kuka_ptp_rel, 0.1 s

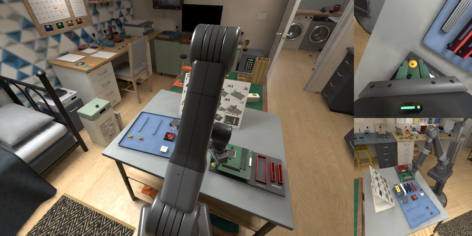R joints 23 43 113 1 24 49, 367 -200 48, 1 0 -100, 95 30 1, 28. Torso joints 474. Base. Camera -84 -3 744, 76 -2 -65, -3 -100 0

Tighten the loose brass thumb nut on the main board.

PTP_REL {A1 -0.13, A2 -0.01, A3 0.16, A4 -0.40, A5 -0.21, A6 -11.35}
